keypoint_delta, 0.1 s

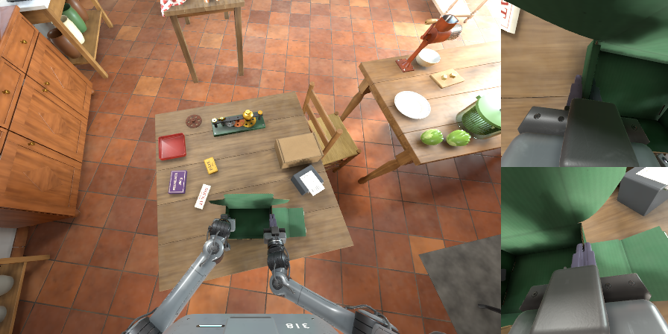R 104 915 94, -2 50 86, 100 0 2, 2. L -116 946 82, 0 97 26, 100 0 1, 13. Base. Head 0 69. Camera 986, 0 93 36, 100 0 0

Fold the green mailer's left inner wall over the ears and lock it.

R500503499495503499504503500 L500504501496501500507501500 B500500500 E501500
